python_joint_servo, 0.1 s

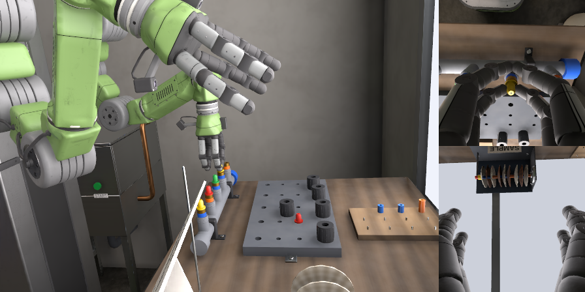R joints 30 -1 50 103 67 -123 -62, 567 -362 367, 82 0 -57, 0 100 0, 126, tips 18 -74 147, 18 74 147, -18 74 147, -18 -74 147. L joints -11 -39 66 88 117 152 38, 371 141 94, 0 0 -100, -1 100 0, 0, tips 18 7 146, 18 -6 146, -18 -13 147, -18 12 147. Torso joints 732. Base. Camera 613 -794 409, -22 94 -26, 97 20 -10
right.servo_j([0.528, -0.024, 0.864, 1.796, 1.173, -2.146, -1.078])
right.gripper.move(0.126)
right.move_thumb(0.018, -0.074, 0.147)
right.move_index(0.018, 0.074, 0.147)
right.move_middle(-0.018, 0.074, 0.147)
right.move_ring(-0.018, -0.074, 0.147)
left.servo_j([-0.192, -0.683, 1.147, 1.536, 2.035, 2.651, 0.664])
left.gripper.move(0.000)
left.move_thumb(0.018, 0.007, 0.146)
left.move_index(0.018, -0.006, 0.146)
left.move_middle(-0.018, -0.013, 0.147)
left.move_ring(-0.018, 0.012, 0.147)
torso.move(0.732)
base.move(0.000, 0.000, 0.000)

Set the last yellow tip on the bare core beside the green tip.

left.servo_j([-0.192, -0.680, 1.136, 1.542, 2.041, 2.643, 0.669])
left.move_thumb(0.019, 0.006, 0.145)
left.move_index(0.018, -0.004, 0.144)
left.move_middle(-0.018, -0.006, 0.144)
left.move_ring(-0.018, 0.004, 0.144)
